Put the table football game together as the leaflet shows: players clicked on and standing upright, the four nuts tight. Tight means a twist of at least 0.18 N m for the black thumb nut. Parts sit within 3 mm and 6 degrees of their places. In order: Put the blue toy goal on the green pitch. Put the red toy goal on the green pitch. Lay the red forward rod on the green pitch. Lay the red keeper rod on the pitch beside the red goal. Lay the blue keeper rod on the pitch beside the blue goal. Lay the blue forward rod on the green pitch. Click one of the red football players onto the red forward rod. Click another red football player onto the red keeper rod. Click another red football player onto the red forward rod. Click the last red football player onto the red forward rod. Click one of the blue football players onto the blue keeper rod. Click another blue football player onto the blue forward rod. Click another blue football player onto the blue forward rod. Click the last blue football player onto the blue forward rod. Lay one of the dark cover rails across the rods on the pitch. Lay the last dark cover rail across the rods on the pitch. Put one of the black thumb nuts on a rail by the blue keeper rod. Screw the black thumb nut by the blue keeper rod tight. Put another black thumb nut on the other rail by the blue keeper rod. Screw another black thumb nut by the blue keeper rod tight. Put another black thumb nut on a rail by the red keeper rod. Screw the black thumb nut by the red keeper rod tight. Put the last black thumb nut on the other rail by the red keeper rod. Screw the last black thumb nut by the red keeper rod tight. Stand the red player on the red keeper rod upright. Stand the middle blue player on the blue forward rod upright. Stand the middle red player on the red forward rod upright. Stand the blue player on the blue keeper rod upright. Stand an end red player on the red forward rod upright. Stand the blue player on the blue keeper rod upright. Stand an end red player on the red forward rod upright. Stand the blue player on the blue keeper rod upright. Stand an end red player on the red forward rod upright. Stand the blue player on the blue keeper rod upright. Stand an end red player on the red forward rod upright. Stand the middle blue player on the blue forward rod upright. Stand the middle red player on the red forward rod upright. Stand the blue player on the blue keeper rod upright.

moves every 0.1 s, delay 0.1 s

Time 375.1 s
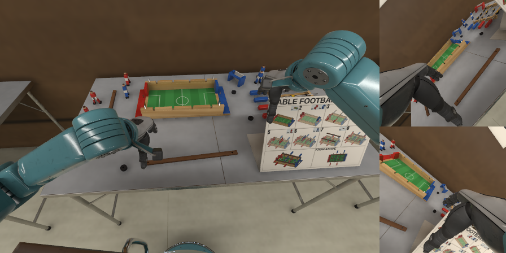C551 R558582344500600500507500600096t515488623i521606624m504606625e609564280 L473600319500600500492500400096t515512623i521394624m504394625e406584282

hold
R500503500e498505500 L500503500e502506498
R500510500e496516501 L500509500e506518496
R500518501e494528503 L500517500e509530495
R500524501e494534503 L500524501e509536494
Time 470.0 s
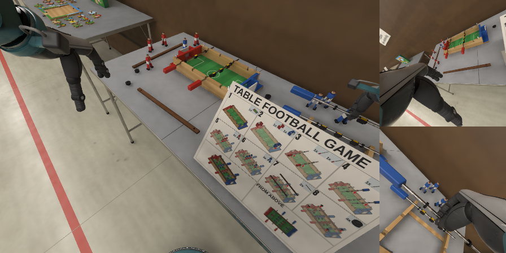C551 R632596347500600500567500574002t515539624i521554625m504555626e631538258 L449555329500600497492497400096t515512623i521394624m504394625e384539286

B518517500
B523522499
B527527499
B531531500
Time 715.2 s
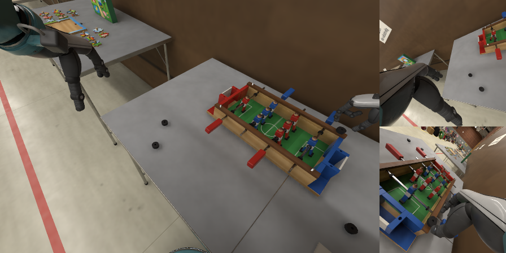C551 R633603344500600500431501572026t516519625i515574626m506544574e628547263 L449555329500600497492497400096t515512623i521394624m504394625e385539285

R500500497
hold
hold
hold
R500507501
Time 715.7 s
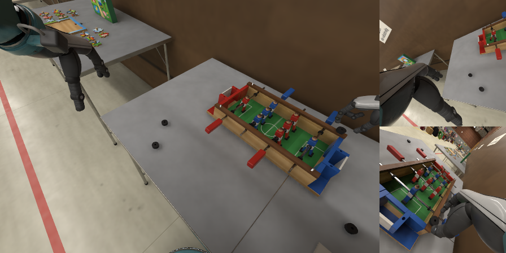C551 R633603343499600500432500573025t515519625i515574626m506544574e628547262 L449555329500600497492497400096t515512623i521394624m504394625e385539285

R499513501501499499500
R499516500
R500514500
R500508500
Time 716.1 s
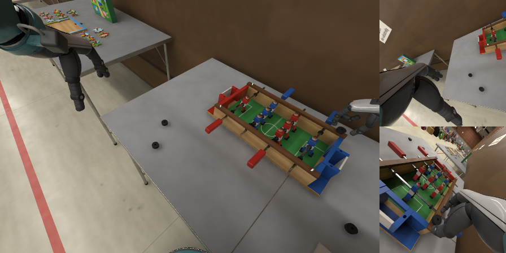C551 R633608344500600500431500572025t515519625i515574626m506544574e628550263 L449555329500600497492497400096t515512623i521394624m504394625e385539285

R500503500
hold
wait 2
Rt500507500i500495500
hold
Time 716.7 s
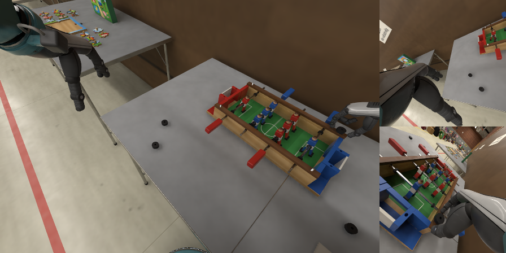C551 R633610344500600500431500572025t515519625i515574626m506544574e627550263 L449555329500600497492497400096t515512623i521394624m504394625e385539285

Rt500506500i500494500
Rt500506500i500494500
Rt500505500i500494500
Rt500505500i500494500
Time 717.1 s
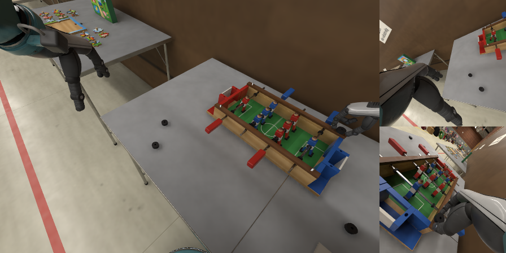C551 R633610344500600500431500572012t516528625i515566626m506544574e627550263 L449555329500600497492497400096t515512623i521394624m504394625e385539285

Rt500505498i501494498
Rt501516495i502484495m500500498
Rt502525490i504475490m500500497
Rt503528489i505473489m500500497
R500500500499508500500t502528489i505472488m500500497
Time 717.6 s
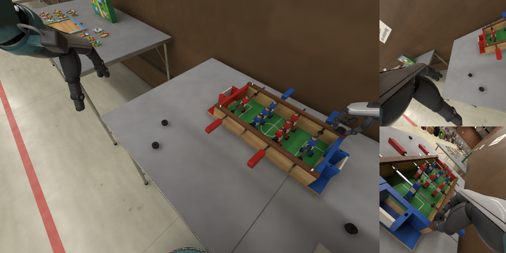C551 R633610344500600500431500572009t516531624i515564625m506544572e627550263 L449555329500600497492497400096t515512623i521394624m504394625e385539285

R500500500499523501500m500500497
R500500500499533501500i505473489m500500497
R500501500500536500500m500500497
R501500500500536500500
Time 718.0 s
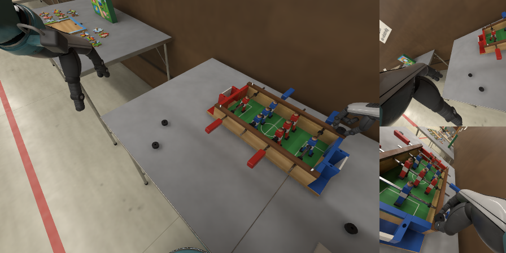C551 R632610344500600499466501594008t511531624i516563625m506544568e632548254 L449555329500600497492497400096t515512623i521394624m504394625e385539285

R502500500500536500500t509528489m500500497
R502500500500536500500
R502500499500537500500t512528489m500500497
R500500500500500500500
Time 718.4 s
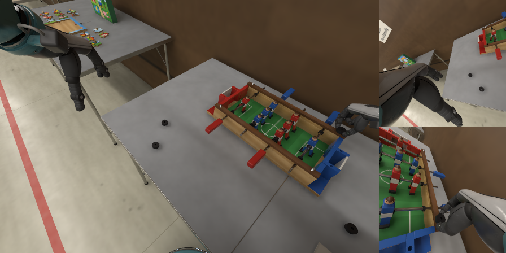C551 R632610344499600499517501598008t507531623i516563625m506544564e634545249 L449555329500600497492497400096t515512623i521394624m504394625e385539285

Rt515528489m500501498
hold
hold
hold
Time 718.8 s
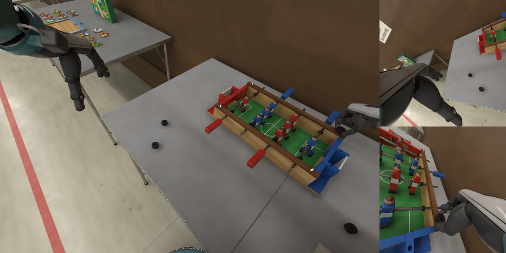C551 R632610344499600499503501600009t510531624i516563625m506545563e634545250 L449555329500600497492497400096t515512623i521394624m504394625e385539285

R500500500500502500500t514528489
R501500500500507500500t514532486i504471487
R501500499500513499500i505470487
R501500500500516499500t515533485i504470486
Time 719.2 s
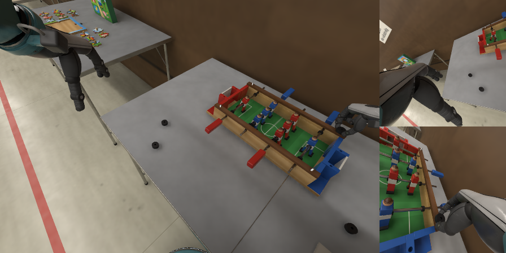C551 R632610344500600500515500599009t510531624i516563625m506545563e634545249 L449555329500600497492497400096t515512623i521394624m504394625e385539285

R501500500500516499500
R501500500500511500500
hold
hold
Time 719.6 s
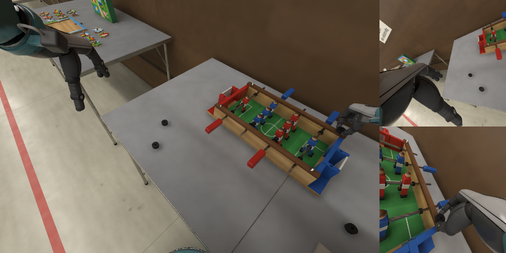C551 R632610344499600500526500597009t510531624i516563625m506545563e634545250 L449555329500600497492497400096t515512623i521394624m504394625e385539285

Rt517533485
hold
Rt510518495i502484495
Rt499500500i500499500
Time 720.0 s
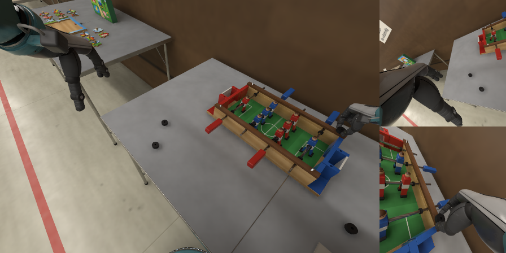C551 R632610344500600500526500597009t510531624i517564625m506545563e634545250 L449555329500600497492497400096t515512623i521394624m504394625e385539285

Rt500499500i500501500
Rt500499500i499501500
Rt501499500i499502500
Rt501498500i500502500
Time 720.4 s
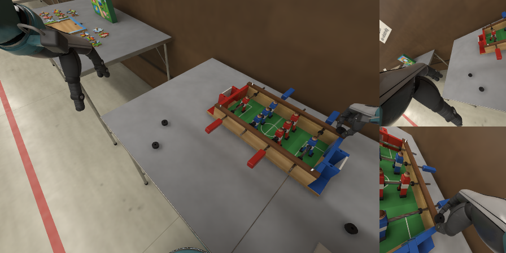C551 R632610344500600500527500596013t509528624i516566626m506545563e634545250 L449555329500600497492497400096t515512623i521394624m504394625e385539285

Rt503492500i500506500m500499504
Rt504494500i499507499m500498507
Rt504496500i499504500m500498507
Rt503500500i499499500m500500506
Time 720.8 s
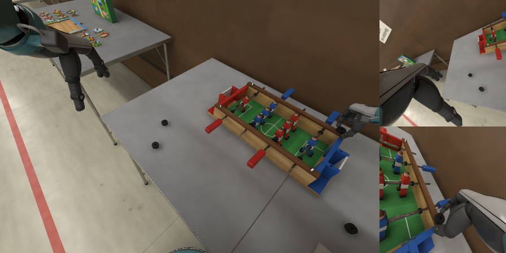C551 R632610344500600500527500596021t513522624i516573625m506543569e634545250 L449555329500600497492497400096t515512623i521394624m504394625e385539285

Rm500500505
hold
hold
hold
R499488499500498500500t500495500i500505500
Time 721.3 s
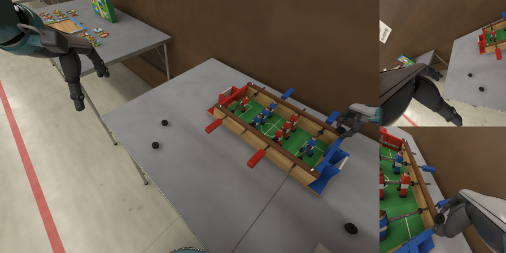C551 R632610344500600500527500596019t515523624i515571625m506543574e634545250 L449555329500600497492497400096t515512623i521394624m504394625e385539285

R497476497500494500500
R492476491500483500500
R487484486500472500500i500502500
R484491484500466500500
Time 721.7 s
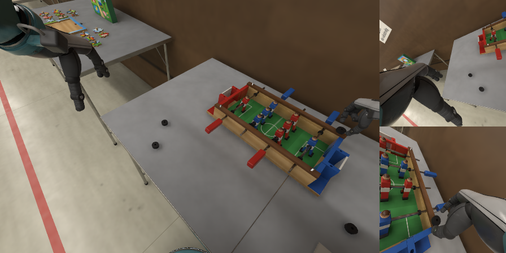C551 R629602340500600500504500600027t515518624i515576625m506543574e636542245 L449555329500600497492497400096t515512623i521394624m504394625e385539285

R482496483500464500500
R482498482500463500500
R482499482500463500500
R482499483500463501500
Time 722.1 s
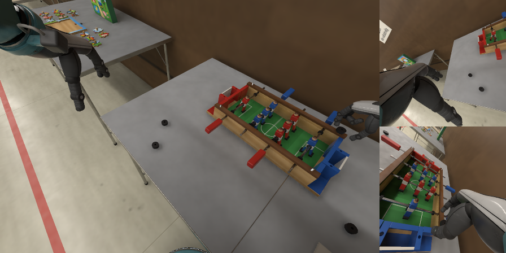C551 R622600333501600500453500588027t515518624i515576625m506543574e637541242 L449555329500600497492497400096t515512623i521394624m504394625e385539285

R482500483499463501500
R482500483499463500500
R481500482500463500500e497502512
R482499482500463500500
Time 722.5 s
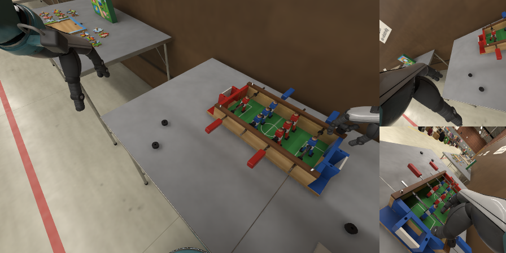C551 R614600326501600501414500551027t515518624i515576625m506543574e636543246 L449555329500600497492497400096t515512623i521394624m504394625e385539285

R483500483499464500500
R484503485499468500500
R486506488499472500500
R490510491499480500500
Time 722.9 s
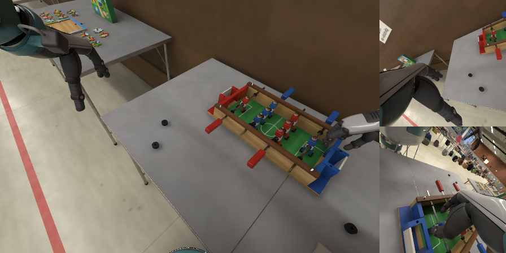C551 R607601319500600501400500506027t515518624i515576625m506543574e634545251 L449555329500600497492497400096t515512623i521394624m504394625e385539285

R494512494499488500500
R497509497500494500500
hold
hold
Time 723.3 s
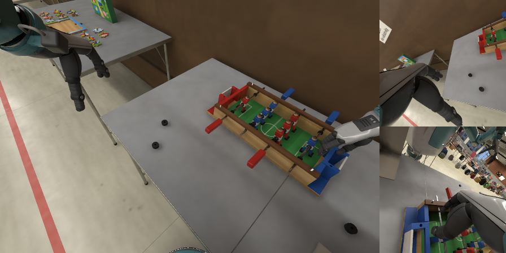C551 R606604318500600501400500494027t515518624i515576625m506543574e633547253 L449555329500600497492497400096t515512623i521394624m504394625e385539285

R500500500
hold
B498499501
B490495505
B479490510
B469485514
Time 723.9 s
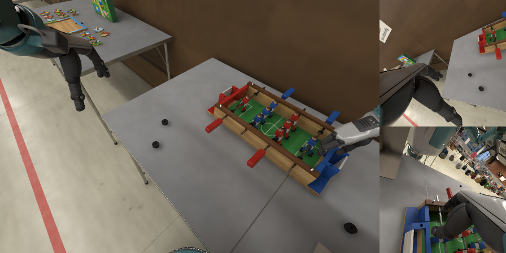C551 R606604317500600500400500494027t515518624i515576625m506543574e633547251 L449555329500600497492497400096t515512623i521394624m504394625e385539282

B460480518
B453476521
B448473524
B445472525
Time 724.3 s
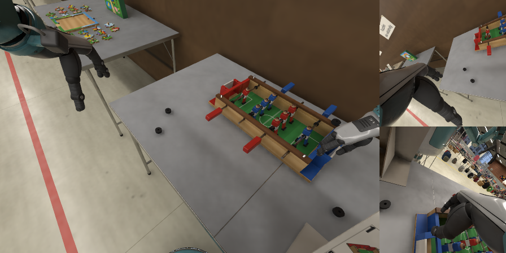C551 R606604317500600500400500494027t515518624i515576625m506543574e633547253 L449555329500600497492497400096t515512623i521394624m504394625e385539285

B444472525
B445472525
B449474524
B455477521
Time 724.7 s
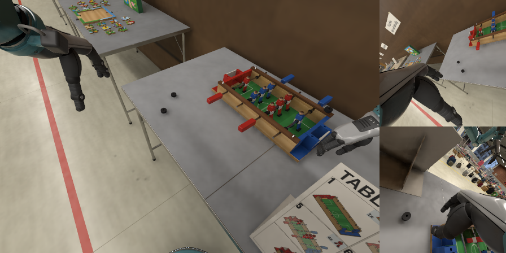C551 R606604318500600501400500494027t515518624i515576625m506543574e633547254 L449555329500600497492497400096t515512623i521394624m504394625e385539285

B462481517
B470485514
B480490510
B491495504
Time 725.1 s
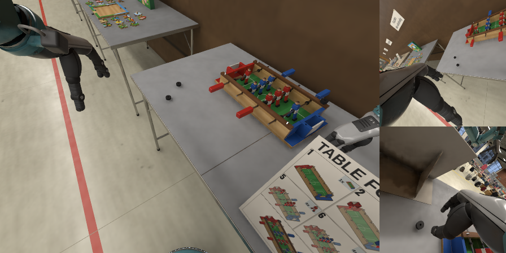C551 R605604318500600501400500494027t515518624i515576625m506543574e633547254 L449555329500600498492498400096t515512623i521394624m504394625e384539285

hold
hold
R500500500
hold
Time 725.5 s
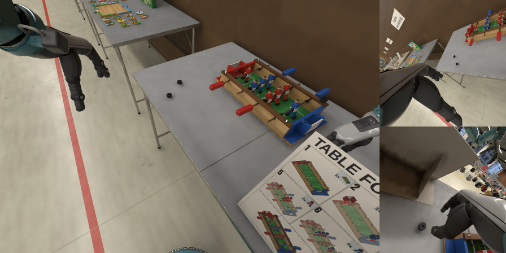C551 R606604317500600501400500494027t515518624i515576625m506543574e633547253 L449555329500600497492497400096t515512623i521394624m504394625e385539285

hold
hold
hold
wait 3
R500511500
